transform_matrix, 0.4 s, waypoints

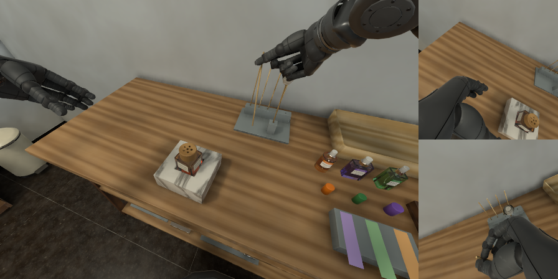R 554 -171 305, 45 69 -57, 59 -71 -38, 0, tips 18 26 125, 20 38 114, 5 34 93, -10 40 66, -21 40 59. L 467 237 269, -13 -75 -64, -92 -15 36, 96, tips 15 12 123, 21 -106 124, 4 -106 125, -13 -107 122, -28 -104 102. Base. Head -4 36. Camera 166 -6 459, 69 -6 -72, -8 -100 1
right matrix: 0.667 0.592 0.454 0.554 0.164 -0.710 0.685 -0.171 0.727 -0.382 -0.570 0.305; gripper: 0.000; thumb: 0.018 0.026 0.125; index: 0.020 0.038 0.114; middle: 0.005 0.034 0.093; ring: -0.010 0.040 0.066; little: -0.021 0.040 0.059
left matrix: 0.367 -0.921 -0.127 0.467 -0.639 -0.151 -0.754 0.237 0.676 0.358 -0.644 0.269; gripper: 0.096; thumb: 0.015 0.012 0.123; index: 0.021 -0.106 0.124; middle: 0.004 -0.106 0.125; ring: -0.013 -0.107 0.122; little: -0.028 -0.104 0.102
base: 0.000 0.000 0.000
head: -0.077 0.632

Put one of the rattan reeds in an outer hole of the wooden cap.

right matrix: 0.631 0.728 0.267 0.521 0.306 -0.551 0.776 -0.016 0.712 -0.408 -0.571 0.311; thumb: 0.018 0.031 0.124; index: 0.019 0.036 0.112; middle: 0.005 0.034 0.094
left matrix: 0.367 -0.921 -0.127 0.467 -0.639 -0.151 -0.754 0.238 0.676 0.358 -0.644 0.269
